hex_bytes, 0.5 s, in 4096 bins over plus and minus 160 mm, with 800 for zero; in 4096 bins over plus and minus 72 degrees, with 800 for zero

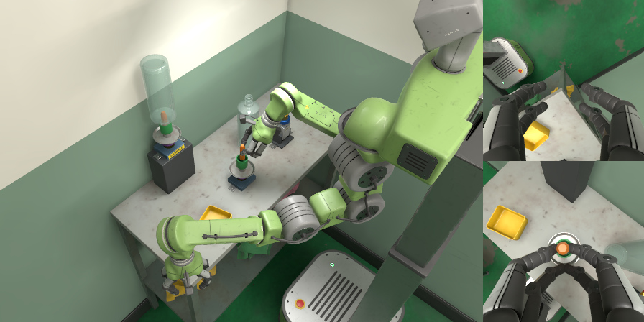R 31 1015 921, -42 91 0, -1 0 100, 11, tips 18 -14 146, 18 13 146, -18 6 146, -18 -3 146. L -135 1047 470, 0 100 0, -97 0 -24, 53, tips 18 35 146, 18 -34 146, -18 -34 146, -18 34 146. Base. Camera 1178, 1 76 65, 100 -1 0

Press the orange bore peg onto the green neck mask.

7D880785E800800800FFF800800800800800800800800800800800800800800800800800800930800800800800800800800800800800800800800800800
